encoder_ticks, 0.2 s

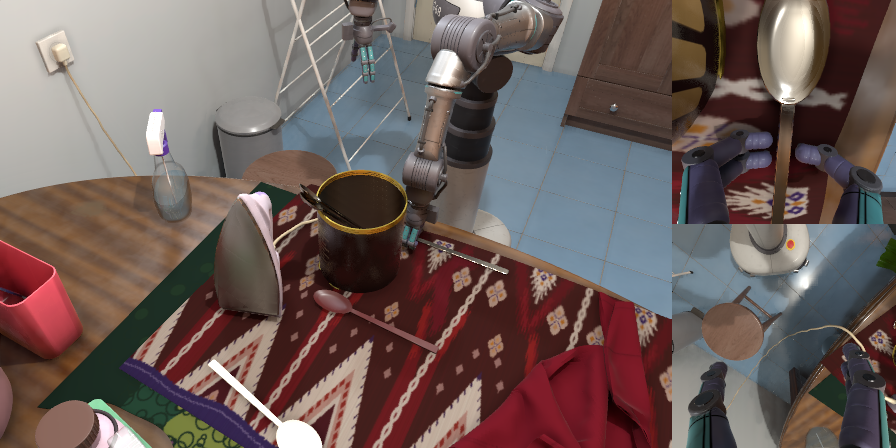R joints 134 -12 48 79 -30 -63 -33, 322 50 913, 0 0 -100, 0 100 0, 83, tips 0 -50 96, 8 49 97, -8 49 97. L joints 108 25 -17 82 22 -25 -5, 317 373 700, 0 0 -100, -72 -69 0, 15, tips 0 13 84, 8 -13 84, -8 -13 84. Torso joints 238. Camera 683 1040 1456, -21 -69 -69, -96 30 0
3567,1915,2589,2951,1709,1335,1676,83,0,-50,96,8,49,97,-8,49,97,3273,2331,1852,2984,2296,1759,1994,15,0,13,84,8,-13,84,-8,-13,84,238

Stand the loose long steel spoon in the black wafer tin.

3567,1914,2590,2949,1709,1333,1675,83,0,-50,96,8,49,97,-8,49,97,3264,2333,1856,2975,2296,1757,1995,12,0,15,84,8,-10,85,-8,-8,84,238
